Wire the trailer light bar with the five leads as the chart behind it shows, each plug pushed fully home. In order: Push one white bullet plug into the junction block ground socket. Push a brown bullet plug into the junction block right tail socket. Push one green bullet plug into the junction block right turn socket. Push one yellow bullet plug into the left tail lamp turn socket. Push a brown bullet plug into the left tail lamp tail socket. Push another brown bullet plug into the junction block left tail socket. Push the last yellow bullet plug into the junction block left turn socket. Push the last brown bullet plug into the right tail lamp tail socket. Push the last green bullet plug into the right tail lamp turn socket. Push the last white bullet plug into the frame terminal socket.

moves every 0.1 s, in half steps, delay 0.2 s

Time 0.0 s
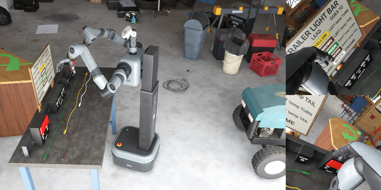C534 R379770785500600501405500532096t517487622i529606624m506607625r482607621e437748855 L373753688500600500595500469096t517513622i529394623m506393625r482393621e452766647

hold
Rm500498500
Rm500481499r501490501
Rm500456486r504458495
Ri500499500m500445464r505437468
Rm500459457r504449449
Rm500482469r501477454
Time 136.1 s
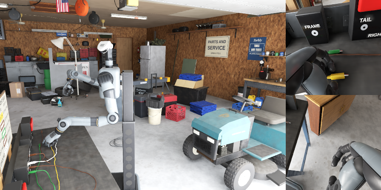C514 R314619730543589483410542492011t517527607i526565609m506544575r487540567e387601787 L327681585479589540571486569011t517473607i526434608m506456575r487460566e443632599

hold
Lt500497500i500505500
Li500505500
Lt500499500i500505500
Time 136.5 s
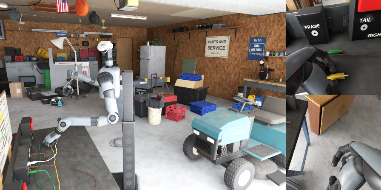C514 R314619730543589483410542492011t517527607i526565609m506544575r487540567e387601787 L327681585478589540571487569006t518469607i525437609m506456575r487460566e443632599

Lt500499500i500505500
Lt500497500i500499500
Lt500498499i500503499
Lt501493497i500507496m500500497r500500497
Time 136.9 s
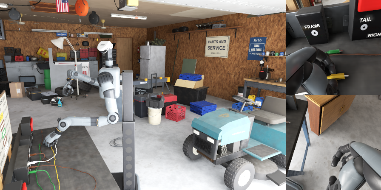C514 R314619730543589483410542492011t517527607i526565609m506544575r487540567e387601787 L327681585479589540571487569002t518468607i525443609m506456575r487460566e444632599

Lt501491496i499510495
Lt501491496i499509495m500500497r500500497
Lm500500497r500500497
Lm500500497r500500497
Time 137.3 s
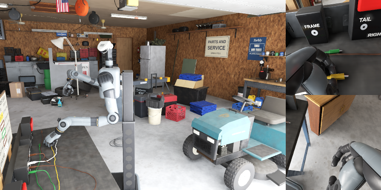C514 R314619730543589483410542492011t517527607i526565609m506544575r487540567e387601787 L327681585479589540571486569000t517467607i525444608m506456572r487459564e444632599

Li499509496m500500497r500500497
L500500497m500500497r500500497
L500488497500498500500
L502474496500496500500t501490496m500500497r500499497
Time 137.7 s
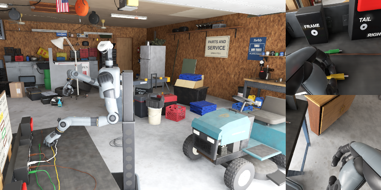C514 R314619730543589483410542492011t517527607i526565609m506544575r487540567e387601787 L327681585479589540571486569000t517466607i525444608m506456569r487459561e443632599

L506454486501488501500t502493498i500507497m500500497
L511440474501478504500t502495499i500504498
L516432467501468504500i500505498m500499498r500499499
L519436464501464504500t502494497i500506497
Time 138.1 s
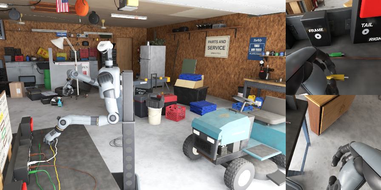C514 R314619730543589483410542492011t517527607i526565609m506544575r487540567e387601787 L327676584477589539568486572000t516466607i525445609m506456565r487459557e444632600

L519450461501464504500t502492497e507502523
L522464462503464503500t502491496i499507496e511498506
L523472463504464504500i499508495e514496498
L525478462502464506500i499508496e511498506
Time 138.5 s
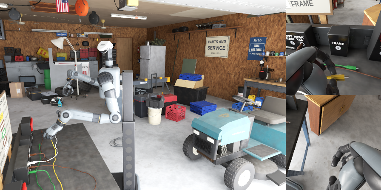C514 R314619730543589483410542492011t517527607i526565609m506544575r487540567e387601787 L331663576464587532548488587000t516467608i525445609m506455563r486458557e446633606

L525480462501462504500t502493497i499507496e511496501
L523482463501462504500t502494497i500506497e507498499
L521484460501464504500t502495498i500505498e501500501
L521488457503464503500e501498492
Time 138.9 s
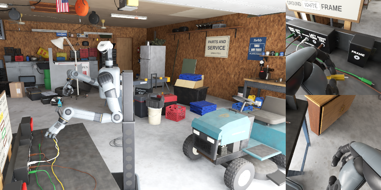C514 R314619730543589483410542492011t517527607i526565609m506544575r487540567e387601787 L336657567453585523523487597000t516467608i525445609m506455563r486458556e449632606

L518494454501464504500e495500494
L518500452501464504500i500505497e490504504
L516504449502462506500e486504499
L514508447502462506500e485502486
